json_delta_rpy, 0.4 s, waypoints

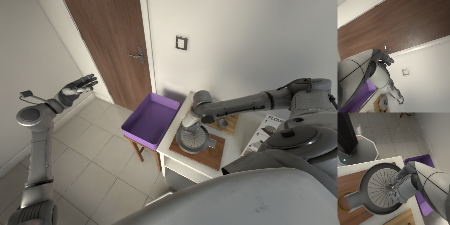R 410 -320 156, -8 -44 -90, 18 88 -44, 11, tips 15 31 134, 16 70 135, 7 46 80, -11 44 71. L 676 95 445, 0 -99 17, -96 5 29, 104, tips 9 10 133, 25 -112 135, 7 -113 135, -11 -113 131. Camera 124 -32 814, 56 -25 -79, -41 -91 0

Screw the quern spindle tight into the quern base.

{"right": {"position": {"x": -2.4, "y": 1.2, "z": 0.3}, "rotation": {"roll": 0.2, "pitch": 0.3, "yaw": 50.9}, "thumb": {"thumb_x": 0.3, "thumb_y": 0.1, "thumb_z": 0.0}, "index": {"index_x": -0.2, "index_y": -0.4, "index_z": -0.1}, "middle": {"middle_x": -0.1, "middle_y": 0.2, "middle_z": 0.0}, "ring": {"ring_x": 0.0, "ring_y": 0.0, "ring_z": 0.1}}, "left": {"position": {"x": 0.3, "y": 0.2, "z": -0.1}, "rotation": {"roll": 0.0, "pitch": 0.0, "yaw": 0.8}}}
